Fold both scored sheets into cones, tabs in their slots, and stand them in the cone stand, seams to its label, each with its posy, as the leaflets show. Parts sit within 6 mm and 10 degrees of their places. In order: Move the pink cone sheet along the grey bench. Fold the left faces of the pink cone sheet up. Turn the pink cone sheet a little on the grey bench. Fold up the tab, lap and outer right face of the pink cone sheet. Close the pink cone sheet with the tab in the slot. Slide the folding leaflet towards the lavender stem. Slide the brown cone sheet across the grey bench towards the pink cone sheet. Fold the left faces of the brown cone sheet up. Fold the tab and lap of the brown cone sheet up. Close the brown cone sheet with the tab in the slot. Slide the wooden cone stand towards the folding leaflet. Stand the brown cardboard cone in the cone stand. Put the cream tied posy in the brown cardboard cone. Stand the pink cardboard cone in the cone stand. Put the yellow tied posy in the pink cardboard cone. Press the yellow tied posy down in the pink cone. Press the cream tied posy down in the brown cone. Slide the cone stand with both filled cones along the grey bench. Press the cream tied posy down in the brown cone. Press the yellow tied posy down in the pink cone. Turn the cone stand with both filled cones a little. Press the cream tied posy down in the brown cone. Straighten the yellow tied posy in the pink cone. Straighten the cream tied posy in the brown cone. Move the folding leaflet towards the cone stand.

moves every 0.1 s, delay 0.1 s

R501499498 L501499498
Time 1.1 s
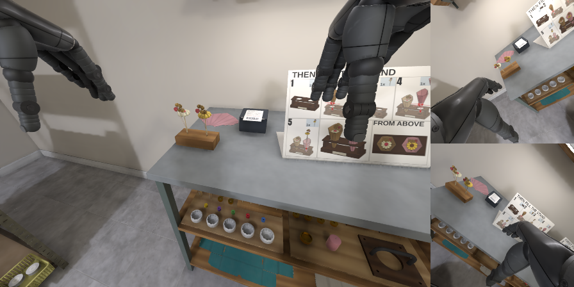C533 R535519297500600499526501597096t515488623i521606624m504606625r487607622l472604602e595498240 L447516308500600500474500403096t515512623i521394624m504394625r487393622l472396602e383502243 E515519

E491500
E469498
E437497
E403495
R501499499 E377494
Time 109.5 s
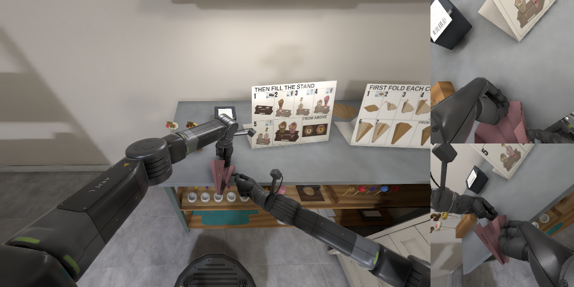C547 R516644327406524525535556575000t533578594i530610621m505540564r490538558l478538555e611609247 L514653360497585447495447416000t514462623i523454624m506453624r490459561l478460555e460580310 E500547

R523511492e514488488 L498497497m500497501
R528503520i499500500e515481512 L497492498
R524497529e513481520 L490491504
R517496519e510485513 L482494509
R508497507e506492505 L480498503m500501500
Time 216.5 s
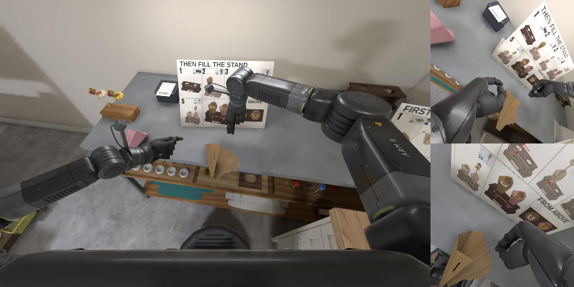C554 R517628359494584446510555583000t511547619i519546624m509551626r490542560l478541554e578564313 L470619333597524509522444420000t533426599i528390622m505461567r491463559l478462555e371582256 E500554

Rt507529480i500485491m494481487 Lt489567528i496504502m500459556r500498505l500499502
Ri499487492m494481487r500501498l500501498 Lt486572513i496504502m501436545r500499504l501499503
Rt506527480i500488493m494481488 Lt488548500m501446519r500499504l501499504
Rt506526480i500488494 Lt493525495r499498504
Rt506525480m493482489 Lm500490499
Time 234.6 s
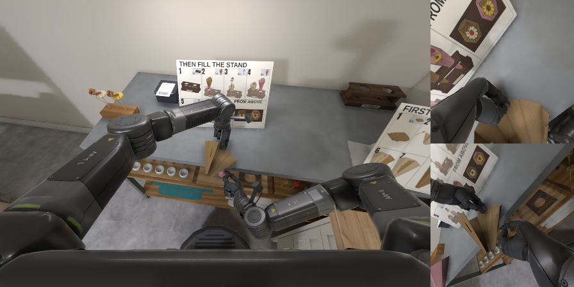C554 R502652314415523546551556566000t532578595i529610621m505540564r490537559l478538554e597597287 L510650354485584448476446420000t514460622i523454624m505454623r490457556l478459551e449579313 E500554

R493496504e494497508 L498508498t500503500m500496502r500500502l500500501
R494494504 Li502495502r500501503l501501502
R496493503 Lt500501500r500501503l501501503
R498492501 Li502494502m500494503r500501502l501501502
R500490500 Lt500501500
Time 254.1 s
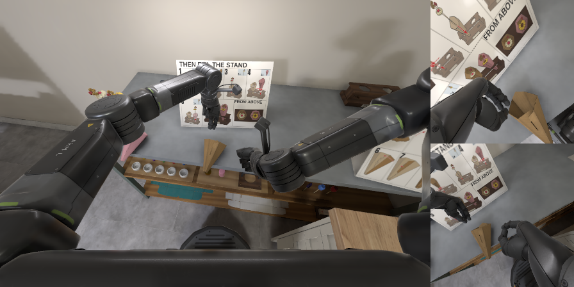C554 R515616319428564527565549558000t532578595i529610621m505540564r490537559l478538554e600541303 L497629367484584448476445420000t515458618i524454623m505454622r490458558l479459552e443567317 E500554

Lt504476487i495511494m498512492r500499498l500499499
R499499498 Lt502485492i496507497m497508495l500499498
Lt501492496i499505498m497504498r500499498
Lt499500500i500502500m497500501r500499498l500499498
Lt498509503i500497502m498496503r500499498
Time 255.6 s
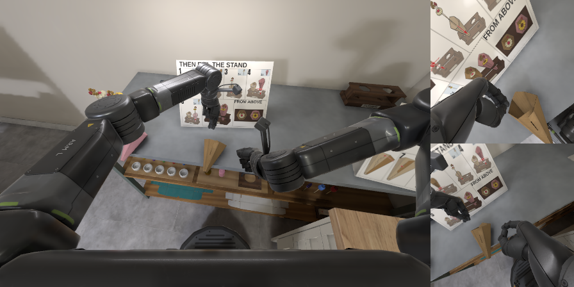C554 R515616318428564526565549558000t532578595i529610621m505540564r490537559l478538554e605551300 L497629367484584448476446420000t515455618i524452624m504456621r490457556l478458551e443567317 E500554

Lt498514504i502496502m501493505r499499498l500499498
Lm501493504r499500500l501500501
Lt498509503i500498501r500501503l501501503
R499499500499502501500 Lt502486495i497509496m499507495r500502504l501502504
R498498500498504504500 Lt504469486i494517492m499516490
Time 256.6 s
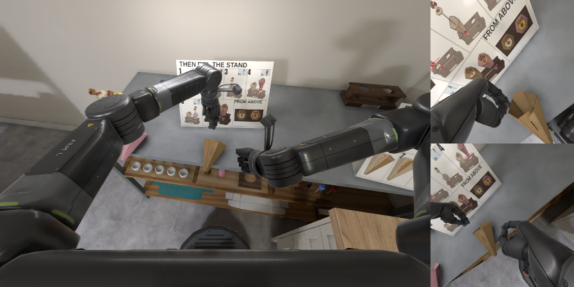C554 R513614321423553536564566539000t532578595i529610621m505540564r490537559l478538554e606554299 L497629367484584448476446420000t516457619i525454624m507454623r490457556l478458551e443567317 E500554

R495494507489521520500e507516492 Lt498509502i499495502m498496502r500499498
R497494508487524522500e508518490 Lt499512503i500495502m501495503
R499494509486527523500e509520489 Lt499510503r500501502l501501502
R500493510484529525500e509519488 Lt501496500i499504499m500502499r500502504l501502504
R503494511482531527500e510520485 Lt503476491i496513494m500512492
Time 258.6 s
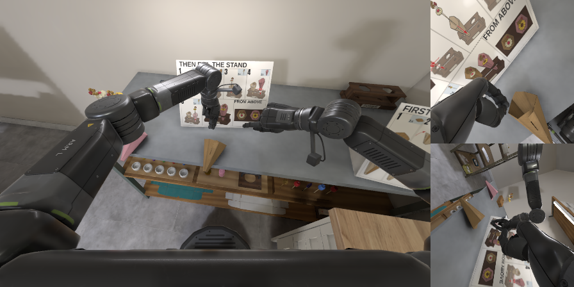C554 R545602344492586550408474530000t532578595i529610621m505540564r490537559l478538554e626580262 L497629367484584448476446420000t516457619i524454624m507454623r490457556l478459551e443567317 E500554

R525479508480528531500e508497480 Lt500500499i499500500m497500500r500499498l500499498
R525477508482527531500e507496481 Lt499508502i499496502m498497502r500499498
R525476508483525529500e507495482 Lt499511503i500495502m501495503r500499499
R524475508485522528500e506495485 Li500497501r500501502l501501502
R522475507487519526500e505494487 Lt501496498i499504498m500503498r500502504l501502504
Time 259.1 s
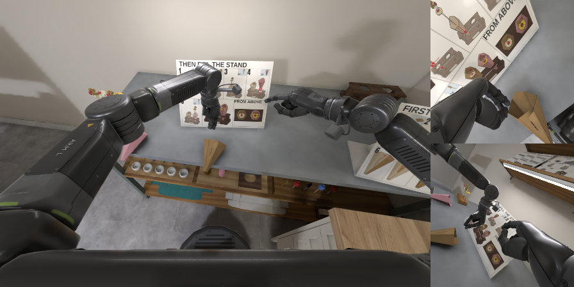C554 R557590348463587532454452575000t532578595i529610621m505540564r490537559l478538554e630577252 L497629367484584448476446420002t514466622i525449626m505449626r490457555l478458550e442567317 E500554

R520476506488517524500e506494486 Lt503476491i496512494m499512492r500501504
R519477505490515522500e504494489 Lt505464481i494518490m498518487r500500501l500500501
R517479505492513520500 Lt505470483m497514490l500499499
R515480504493511518500 Lt503480489i496511494m496510494r500499497l500499498
R513482503494509515500 Lt502488494i499507497m497506497l500499498
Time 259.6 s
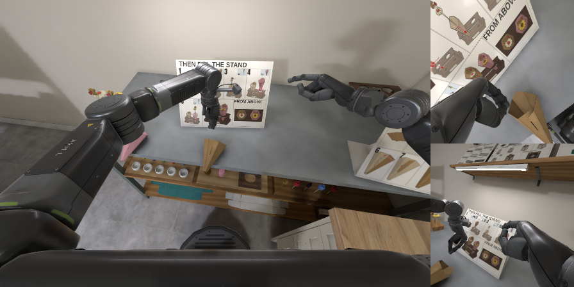C554 R566579351439573531494456590000t532578595i529610621m505540564r490537559l478538554e632574247 L497629367484584448476445420000t515457619i522453624m507454622r490458557l478459552e442567317 E500554

R510485502495507512500 Lt501496498i501504499m497502500r499499498l500499498
R507488501497506510500 Lt500504501i502500501m499498502r499499498l500499498
R505490501498504507500 Lt499512503i501496501m502493503r500499498
Li500497501m501495502r500500501l501501501
R500497499500501501500 Lt500507502r500501503l501501503
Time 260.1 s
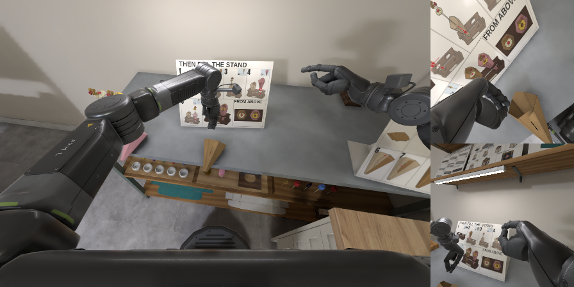C554 R570573352431564533508462592000t532578595i529610621m505540564r490537559l478538554e632572245 L497629367484584448476446420001t514466621i525450625m505450625r490456555l478458549e442567317 E500554

R499498499 Lt502487496i497507497m500507496r500502504l501502504
R499498499500500500500 Lt504470487i495516492m499515491
Lt505465482i494518490m499517489r500500501l501500500
Lt504474486i497515492m498512492r500499498l500499498
L496494496t503481490i500512494m498507495l500500499
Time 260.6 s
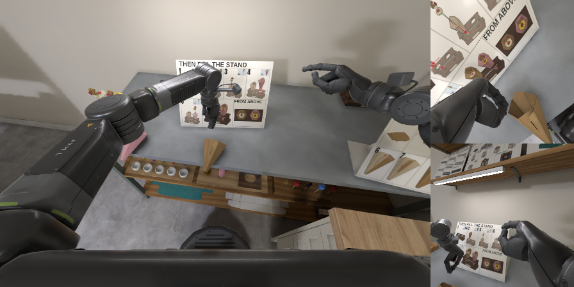C554 R570573352431564533509462592000t532578595i529610621m505540564r490537559l478538554e633572245 L497629367484584448476446420000t516457619i522452624m506455622r490458558l479459552e442567317 E500554

L489485491t499508503i503485504m500484504r500500502l500500502
L481474486t498541506i504458504m500456507r500502506l500501503
L474466482t497553504i504453502m499450505r500501504l501502506e462485498
L471461479t499542500i501468498m498462499r500501506e461482497
L470459478i498483496m498482496l500501504e461481494
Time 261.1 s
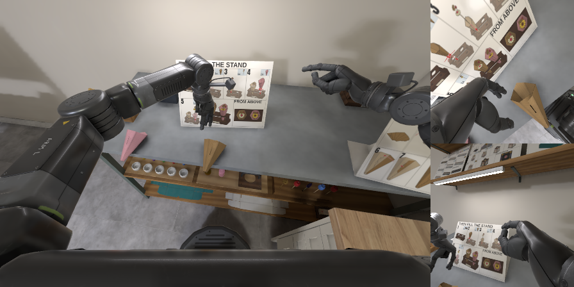C554 R570573352431564533508462592000t532578595i529610621m505540564r490537559l478538554e633572245 L488616360484584449476446419083t514504624i527406628m507405628r490459563l479461557e427562316 E500554

L470459477t500505499i497492498m499493498r500501503l500500502
L470459478
L472463479t501499501i499499500
L476466481m500501499
L480472485
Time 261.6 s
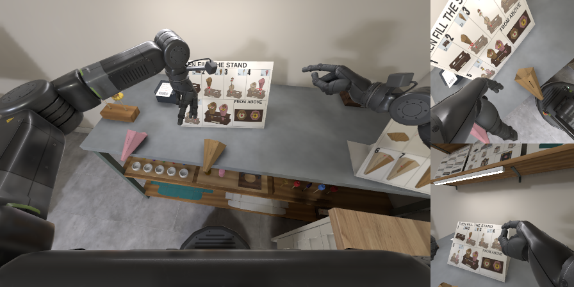C554 R570574352431564533509462592000t532578595i529610621m505540564r490537559l478538554e633572245 L474598350484584449476446419095t515508624i524399626m506399626r490460566l479461559e410555312 E500554

L484478488t500499500i500501500
R499499499 L489485492t500499500m501500500
hold
hold
hold
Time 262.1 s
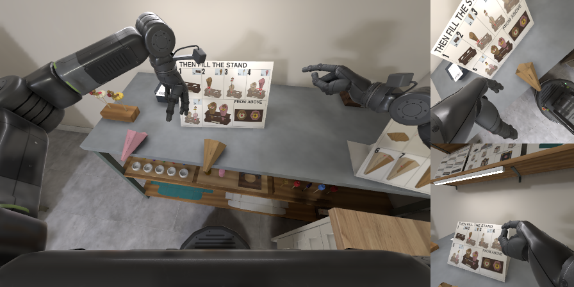C554 R570574352431564533509462592000t532578595i529610621m505540564r490537559l478538554e633573245 L470592347484584448476446420093t515507624i524400626m507399625r490460566l479461559e406552310 E500554

hold
B500500497
B501500492
B501501487
B502501482
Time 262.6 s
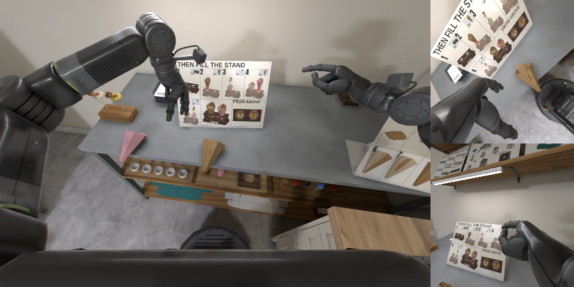C554 R570574352431564533509462592000t532578595i529610621m505540564r490537559l478538554e633573245 L470592347484584448476446420093t515507624i524400626m507399625r490460566l479461559e406552310 E500554

B502501476
B503501471
B503501465
B504501461
B504502457
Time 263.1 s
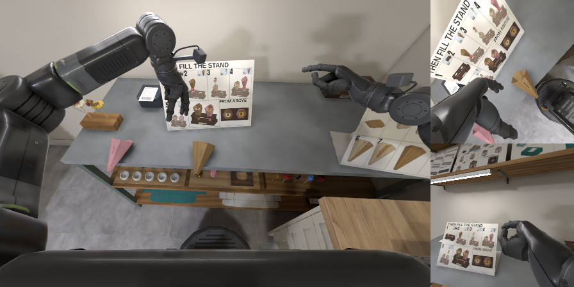C554 R570574352431564533509462592000t532578595i529610621m505540564r490537559l478538554e633573245 L470592347484584448476446420093t515507624i524400626m507399625r490460566l479461559e406552310 E500554

B505502452
B505502446
B505502443
B506502439
B507502436
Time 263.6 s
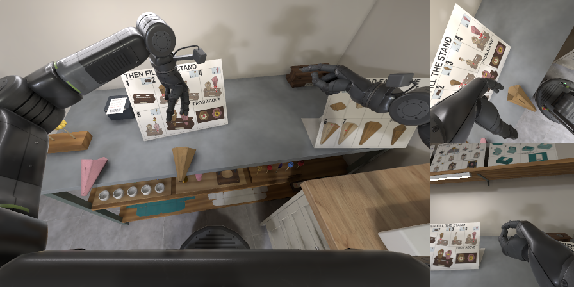C554 R570574352431564533509462592000t532578595i529610621m505540564r490537559l478538554e633573245 L470592347484584448476446420093t515507624i524400626m507399625r490460566l479461559e406552310 E500554

B507503431
B507503428
B507503426
B507503424
B507503420
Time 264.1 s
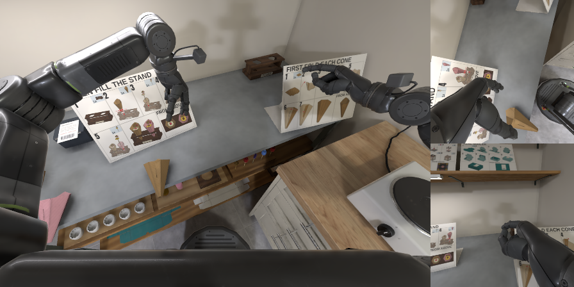C554 R570574352431564533509462592000t532578595i529610621m505540564r490537559l478538554e633572245 L470592347484584448476446420093t515507624i524400626m507399625r490460566l479461559e406552310 E500554

B508502418
B508502417
B508503417
B508503414
B508503416
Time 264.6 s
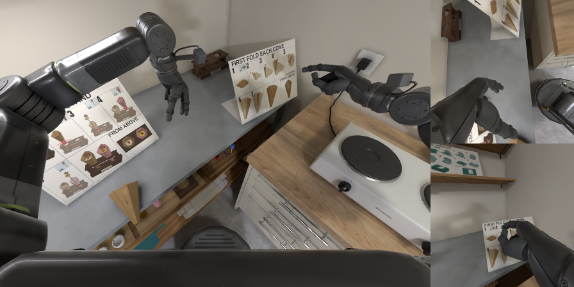C554 R570574352431564533509462592000t532578595i529610621m505540564r490537559l478538554e633573245 L470592347484584448476445420093t515507624i524400626m507399625r490460566l479461559e406552310 E500554

B508503416
B509503415
B509503416
B508503414
B508503416
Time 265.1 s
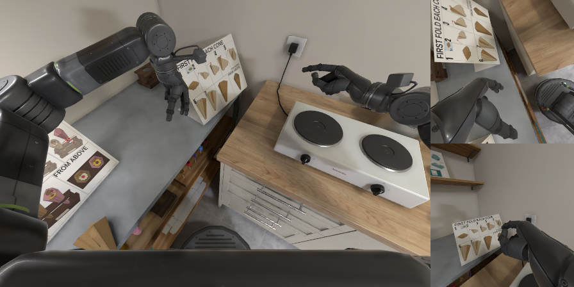C554 R570574352431564533509462592000t532578595i529610621m505540564r490537559l478538554e633572244 L470592347484584448476445420093t515507624i524400626m507399625r490460566l479461559e406552310 E500554

B508503417
B508503421
B507503423
B507503424
B507502428
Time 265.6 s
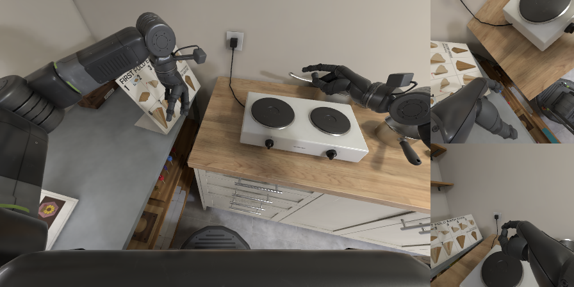C554 R570574352431564533509462592000t532578595i529610621m505540564r490537559l478538554e633572245 L470592347484584448476446420093t515507624i524400626m507399625r490460566l479461559e406552310 E500554

B507502430
L499499499 B506502434
B506503438
B506502442
B505502446
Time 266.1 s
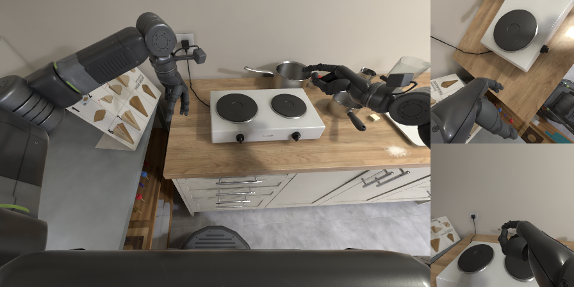C554 R570574352431564533509462592000t532578595i529610621m505540564r490537559l478538554e633572245 L469592347484584448476446420093t515507624i524400626m507399625r490460566l479461559e406552310 E500554

B505502450
B504502455
B504501460
B503501464
B503501469
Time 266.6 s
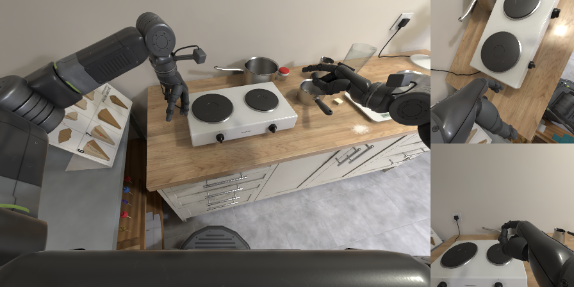C554 R570574352431564533509462592000t532578595i529610621m505540564r490537559l478538554e633572245 L470592347484584448476446420093t515507624i524400626m507399625r490460566l479461559e406552310 E500554

B502501475
B502501480
B502501485
B501501490
hold
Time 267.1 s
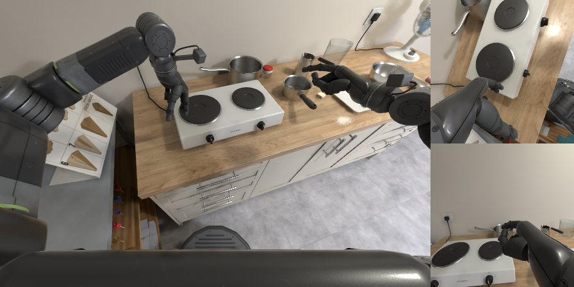C554 R570574352431564533509462592000t532578595i529610621m505540564r490537559l478538554e633572245 L469592347484584448476446420093t515507624i524400626m507399625r490460566l479461559e406552310 E500554

hold
hold
hold
hold
E506498
E526491
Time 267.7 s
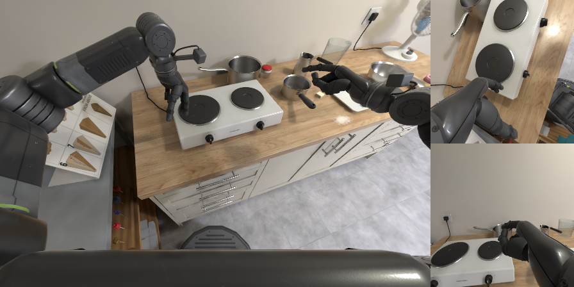C554 R571574352431564533509462592000t532578595i529610621m505540564r490537559l478538554e633573244 L470592347484584448475446420093t515507624i524400626m507399625r490460566l479461559e406552311 E500554

E557482
E590471
E618463
E636457
E641455
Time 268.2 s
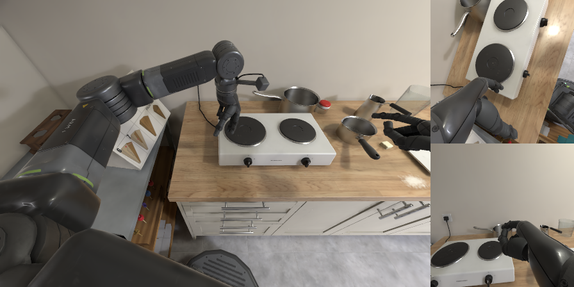C545 R618577304454564561550462578000t532578595i529610621m505540564r490537559l478538554e624575179 L526595346462584461441446440093t515507624i524400626m507399625r490460566l479461559e453555342 E528545

E631458
E608466
E576476
hold
hold
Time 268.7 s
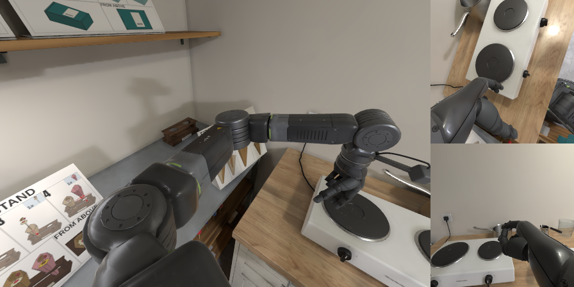C535 R639580229493564576583462540000t532578595i529610621m505540564r490537559l478538554e580579120 L582598313447584487419446479093t515507624i524400626m507399625r490460566l479461559e518559348 E559535

hold
hold
hold
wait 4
R498498501e501503500 L498498500e501502500
Re502506500 Le501505500
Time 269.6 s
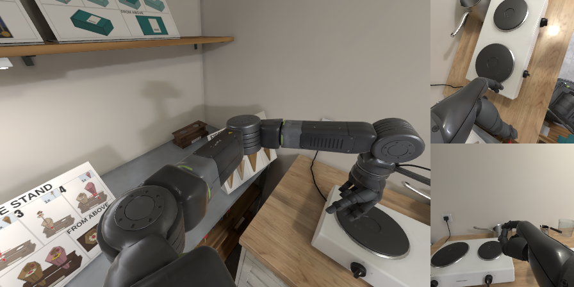C535 R639580226494564576584462539000t532578595i529610621m505540564r490537559l478538554e577579119 L584598311447584488418446481093t515507624i524400626m507399625r490460566l479461559e521559347 E560535

R498498500e503508500 Le502507500
R498497500e504508500 Le502507500
Re504510501 Le503508500
Re505512502 Le503509500
Re505514502 L499497501e503510500
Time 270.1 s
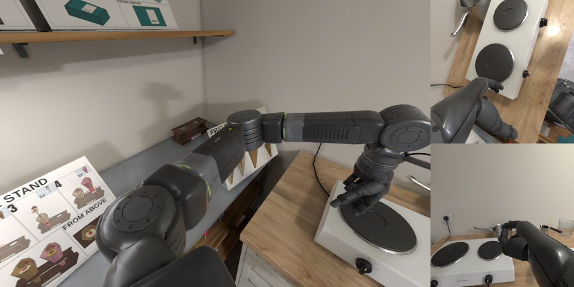C535 R638572226494564576584462539000t532578595i529610621m505540564r490537558l478538554e579576119 L583590311447584488418446481093t515507624i524400626m507399625r490460566l479461559e521555347 E560535

Re506515502 Le504511500
Re507515502 Le504511500
Re507516503 Le504512500
Re507516503 Le505512500
Re508517504 Le505512500
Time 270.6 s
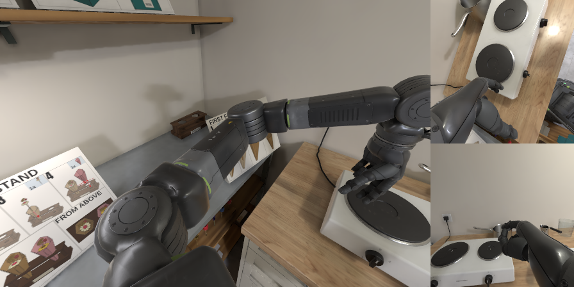C536 R636560225494564576584462539000t532578595i529610621m505540564r490537559l478538554e580572119 L581578309447584488418446481093t515507624i524400626m507399625r490460566l479461559e521549346 E560535

Re509519505 Le505512500
Re509519506 Le506512500
Re509517505 L498500501e505511500
Re508515505 Le505510500
Re507513504 Le504509500
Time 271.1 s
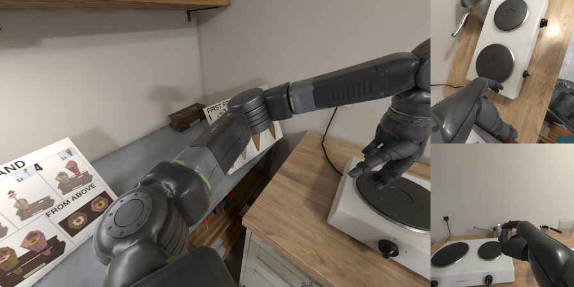C537 R632549223494564576584462539000t532578595i529610621m505540564r490537559l478538554e581570119 L577567307447584488418446481093t515507624i524400626m507399625r490460566l479461559e520544344 E560535

R498499500e505510504 L499499500e504506500
Re504509503 Le503505500
hold
R499499501
hold
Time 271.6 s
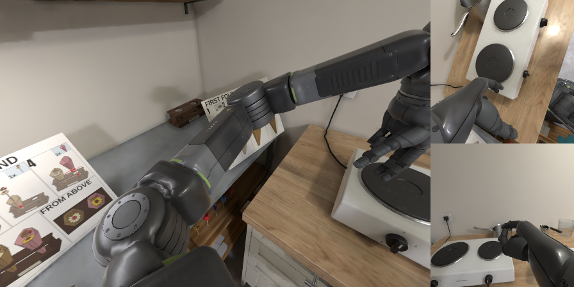C537 R631545222494564577584462539000t532578595i529610621m505540564r490537558l478538554e581569120 L576563306447584488418446481093t515507624i524400626m507399625r490460566l479461559e519542343 E560535

hold
L486500510500495497500e481498512
L472499520500490494500e459492523
Re501503501 L461497527499486492500e441485527
L456495528498485491500e435488524
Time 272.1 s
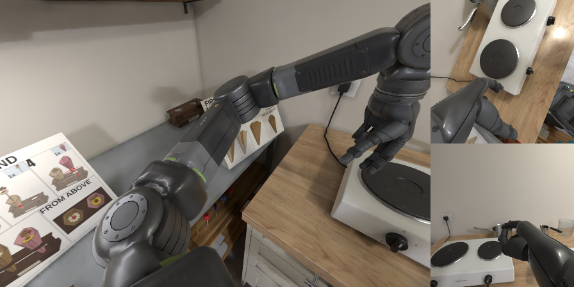C537 R630544222494564577584462539000t532578595i529610621m505540564r490537559l478538554e581569120 L567562313454587482418451471093t515507624i524400626m507399625r490460566l479461559e504538350 E560535

L455494527498485490500e435498520
L454493527498484490500
L454492527497484489500
L454490526496485489500
L453489525496485489500
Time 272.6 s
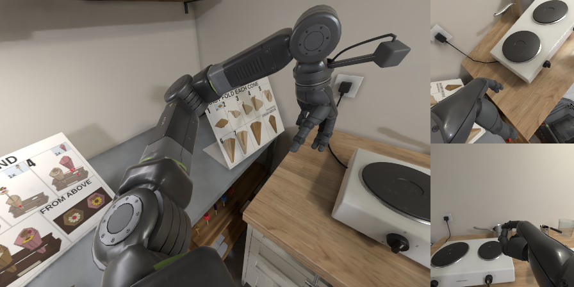C537 R631545222494564577584462539000t532578595i529610621m505540564r490537559l478538554e581569120 L546559326479592468420465451093t515507624i524400626m507399625r490460566l479461559e471541357 E560535

L453488525496485489500
L453487525495486489500
L452486525495486489500
L452485526494486489500
L452484527493486489500
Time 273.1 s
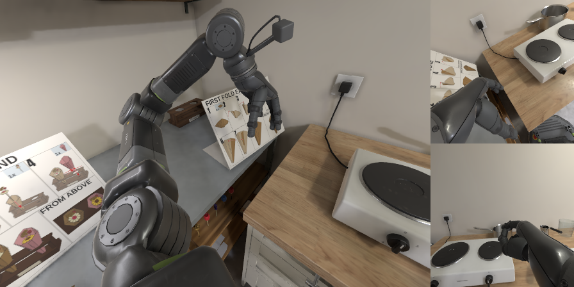C537 R631544222494564577584462539000t532578595i529610621m505540564r490537559l478538554e582570120 L523553338507591458429475434093t515507624i524400626m507399625r490460566l479461559e440550352 E560535

L452483528492486490500
L453483529492486491500
L454483531492487492500
L455484532492488493500e479513485
L456485533492487494500e486511488
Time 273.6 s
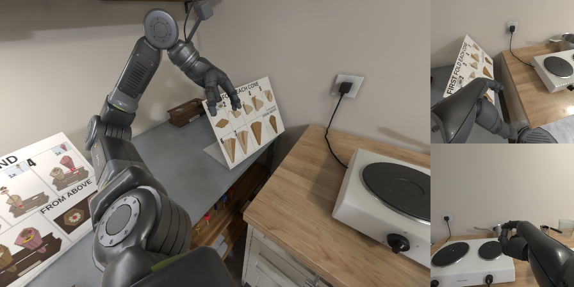C537 R631544222494564577584461539000t532578595i529610621m505540564r490537559l478538554e582569120 L500544353532581451442475422093t515507624i524400626m507399625r490460566l479461559e422558341 E560535

L456487535491486494500e489509491
L457491536492485495500e488504490
Re499498498 L458495537493484496500e484497485
L460500537495482497500e479492479
L463504536497481497500e481494480
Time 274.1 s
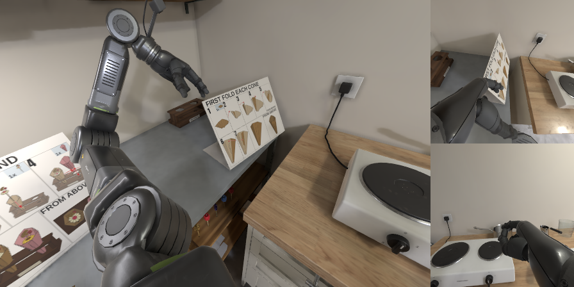C537 R631544222494564576584462539000t532578595i529610621m505540564r490537559l478538554e582569119 L479540372553570452463468413093t515507624i524400626m507399625r490460566l479461559e414558333 E560535

L466508534499481497500e485501483
L468512533499481497500
L470514532500481497500
L471515531501480497500
L472517529502480497500
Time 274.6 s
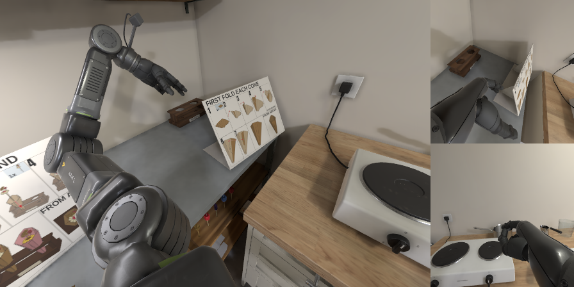C537 R631544222494564576584461539000t532578595i529610621m505540564r490537559l478538554e582569119 L463546390570566472491469405093t515507624i524400626m507399625r490460566l479461559e408560326 E560535

L471518529503480498500
L472519529503481498500
L472519529503481498500
L471520530504480498500e495512490
L470520529505481499500
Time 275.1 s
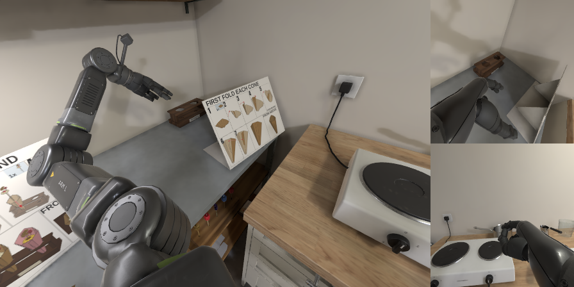C537 R631544222494564576584461539000t532578595i529610621m505540564r490537559l478538554e582569119 L448556406578563500523473406093t515507624i524400626m507399625r490460566l479461559e404564319 E560535

L468521530506481500500
L467521530506481500500
L465521531507481501500
L464521532508482502500
L463520532509483502500
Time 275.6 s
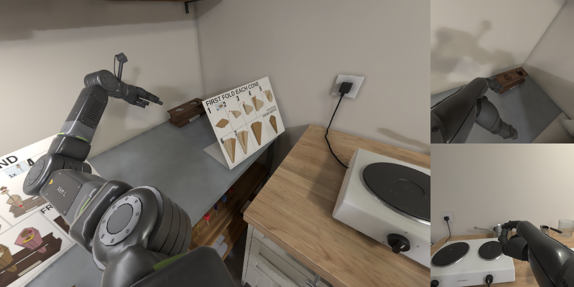C537 R631544222494564576584461539000t532578595i529610621m505540564r490537559l478538554e582569119 L430567423572561532551483416093t515507624i524400626m507399625r490460566l479461559e402568316 E560535

L464519533509484502500
L469521535509484502500
L478524537509485502500
L491529538509485501500e512510516
L503531537508486500500e515511519
